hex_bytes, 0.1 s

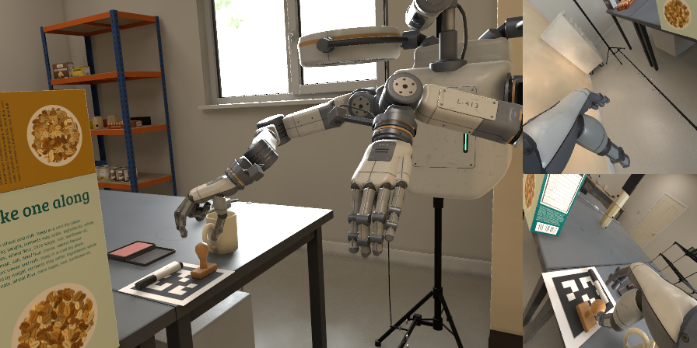R -158 295 965, -26 97 -3, -96 -26 -13, 51, tips 15 14 124, 24 80 125, 6 80 125, -10 40 66, -22 39 59. L 150 214 641, 0 100 0, 54 0 84, 96, tips 15 12 123, 21 -106 124, 4 -106 125, -13 -107 122, -28 -104 102. Camera 1136, -1 17 98, 100 7 0

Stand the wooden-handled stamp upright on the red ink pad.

7F27D58798017FD80D8967F880E800800800800800800800800800800800800800800800800800800800000800800800800800800800800800800800800800800800
